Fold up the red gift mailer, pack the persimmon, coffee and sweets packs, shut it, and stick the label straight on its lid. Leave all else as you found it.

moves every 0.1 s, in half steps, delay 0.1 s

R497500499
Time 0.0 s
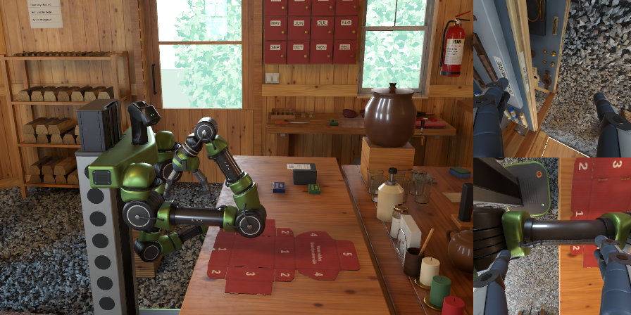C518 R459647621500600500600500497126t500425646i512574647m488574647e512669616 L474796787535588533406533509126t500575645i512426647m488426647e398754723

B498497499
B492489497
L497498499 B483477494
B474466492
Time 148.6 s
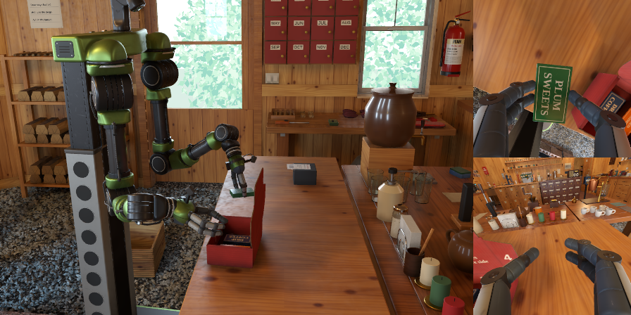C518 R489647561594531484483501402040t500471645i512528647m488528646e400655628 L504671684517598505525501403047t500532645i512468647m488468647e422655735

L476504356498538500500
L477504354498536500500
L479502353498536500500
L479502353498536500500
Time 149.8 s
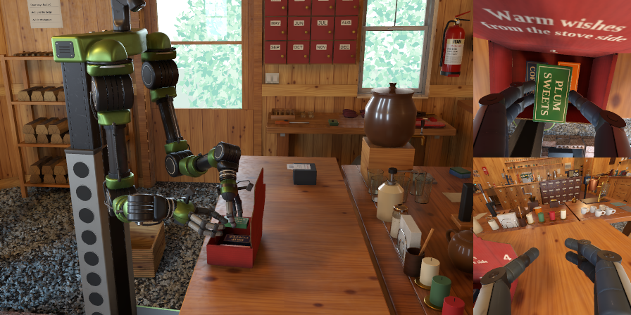C518 R489647560594531484483501402040t500471645i512528647m488528646e400655628 L499675628517599498482501402047t500532645i512468647m488468647e442649711

hold
hold
hold
L500500502
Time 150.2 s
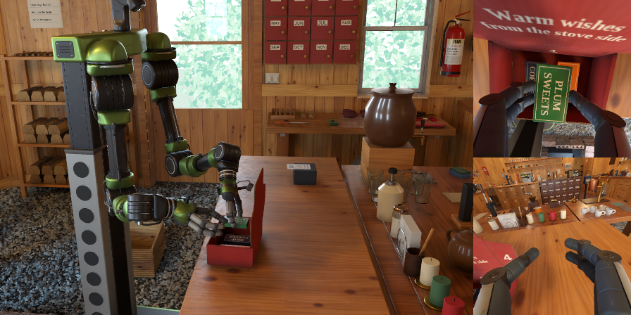C518 R489647560594531484483501402040t500471645i512528647m488528646e400655628 L499675628517598497482500402047t500532645i512468647m488468647e442649711

hold
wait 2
L499528504
L498558502
L499584504
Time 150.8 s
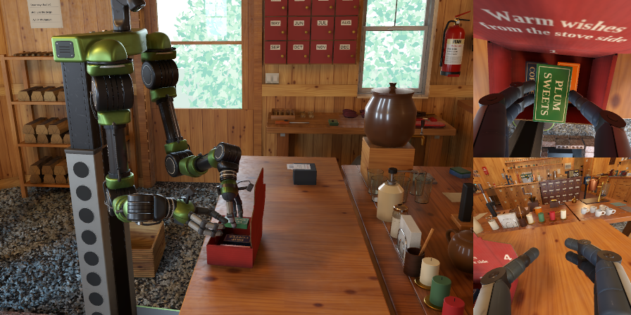C518 R489647560594531484483501402040t500471645i512528647m488528646e400655628 L499676628517598497482500402047t500532645i512468647m488468647e442649711

L498588502
L497572505
L498548502
L498528502
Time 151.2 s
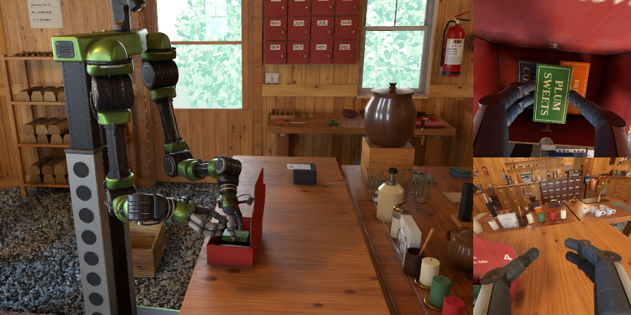C518 R489647560594531484483501402040t500471645i512528647m488528646e400655628 L499690628517599497482501402047t500532645i512468647m488468647e440651713

L498520502t500493499i500506499m500505500
L498514502t500498500i500502500m500502500
Lt500501500i500499500m500499500
Lt500502500i500498500m500498500
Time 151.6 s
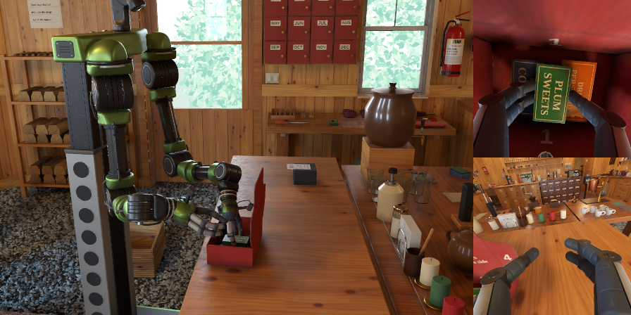C518 R489647560594531484483501402040t500471645i512528647m488528646e400655628 L499694628517598497482500402048t500532645i512468647m488467647e439651714

Lt500503500i500497500m500497500
Lt500504500i500496500m500496500
Lt500505500i500496500m500495500
Lm500494500
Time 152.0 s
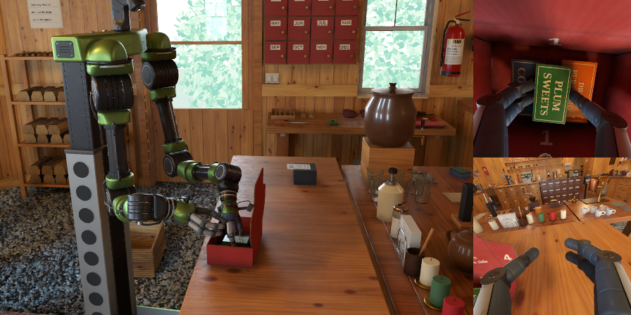C518 R489647560594531484483501402040t500471645i512528647m488528646e400655628 L499694628517598497482500402053t500535646i512465647m488465647e439651714

hold
Lm500495500
L496492503
L493454504
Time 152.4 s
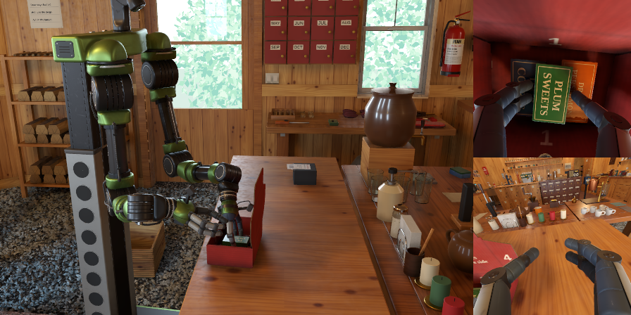C518 R489647560594531484483501402040t500471645i512528647m488528646e400655628 L499694628517599497482500402060t500539645i512462647m488461647e439651714

L485410507m500501500
L481378518m500503500
L481374536
L486402572500500498500
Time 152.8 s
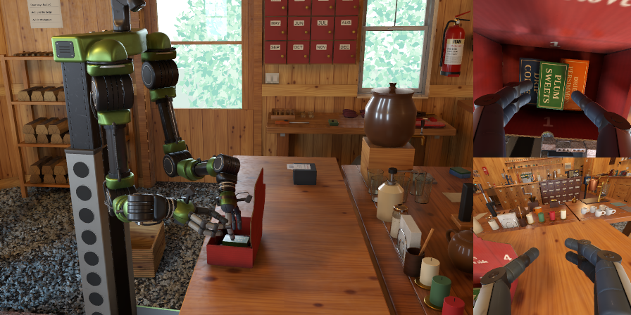C518 R489647560594531484483501401040t500471645i512528647m488528646e400655628 L498684629517598497482500402061t500539645i512462647m488460647e439651714

L494434605499500496500
L497464631499500496500
L502476642499500494500
L502484644
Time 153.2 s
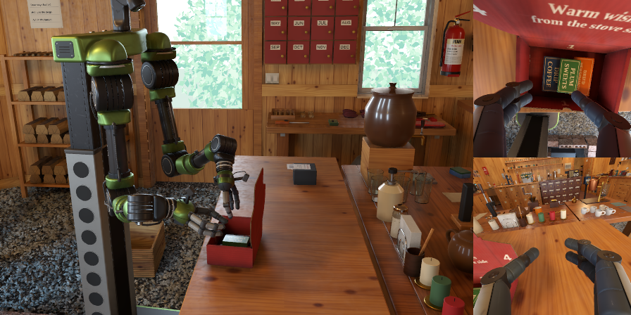C518 R489647560594531484483501401040t500471645i512528647m488528646e400655628 L496671643519598496482500402060t500539645i512462647m488462647e436653720

L502486644501500494500
L504486644
L510486643501498494500
L519486639498490492500
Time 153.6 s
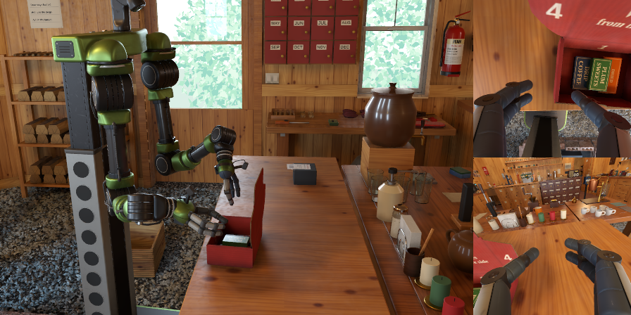C518 R489647561594531484483501401040t500471645i512528647m488528646e400655628 L497668666522598495482499402060t500539645i512462647m488462647e427655732

L531486635494480491500
L545486626492468489500
L556484619489460488500
L566484616489454488500
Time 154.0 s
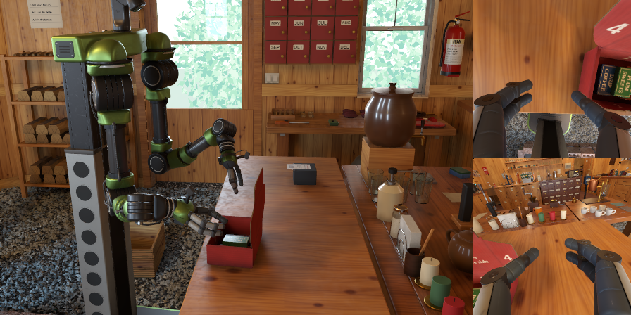C518 R489647561594531484483501401040t500471645i512528647m488528646e400655628 L501666688526596494490497401060t500539645i512462647m488462647e419655737

L569484615489452486500
L569486615489452486500
L571486614487452486500
L571486612487452486500
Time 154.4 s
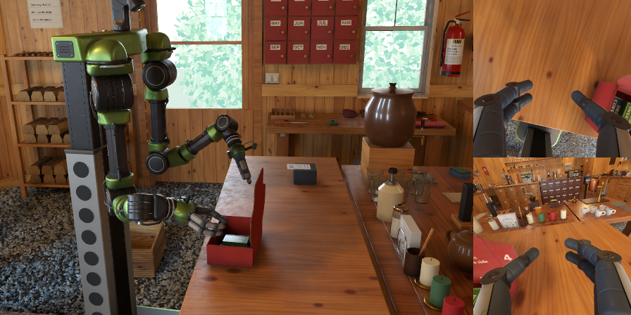C518 R489647561594531484483501401040t500471645i512528647m488528646e400655628 L513663706534594496515490402060t500539645i512462647m488462647e416655736

L568486607489454486500
L548490578492466489500
hold
L509496517
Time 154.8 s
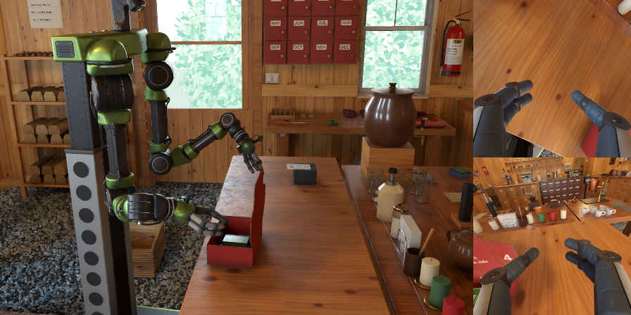C518 R489647561594531484483501401040t500471645i512528647m488528646e400655628 L524661723541591498538482409060t500539645i512462647m488462647e418655735

hold
hold
hold
B498497500
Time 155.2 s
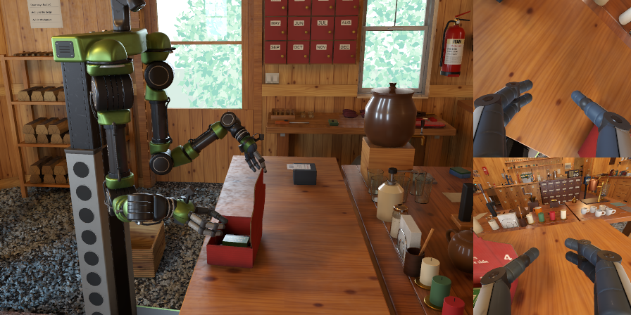C518 R489647561594531484483501402040t500471645i512528647m488528646e400655628 L525661725542591499540480411060t500539645i512462647m488462647e419655735

B493487501
L496498501 B485474502
B478462502
B473453502
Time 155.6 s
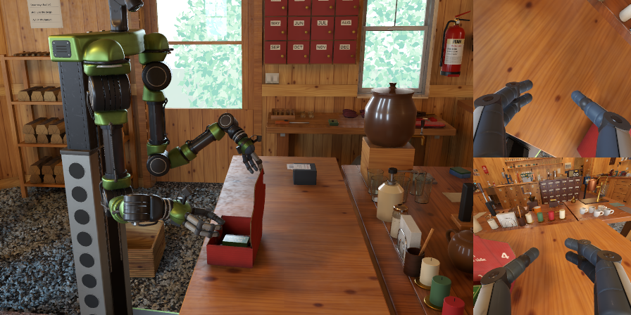C518 R485647556593532484483500401040t500471645i512528647m488528646e397655624 L520662721542591499541480411060t500539645i512462647m488462647e415655731

B470449503
B470450503
B474455503
B480464502
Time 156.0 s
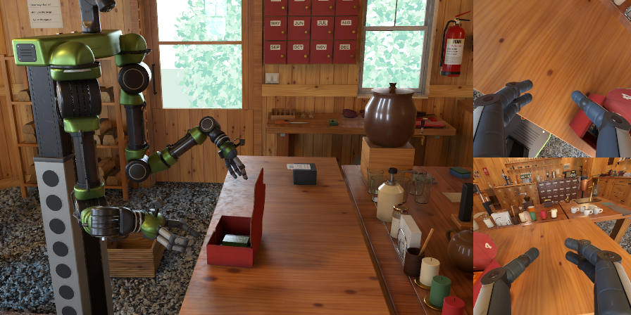C518 R468647536594531485484501401040t500471645i512528647m488528646e382655606 L502660702542591500541481411060t500539645i512462647m488462647e398655713

B487477502
B494491500
hold
hold
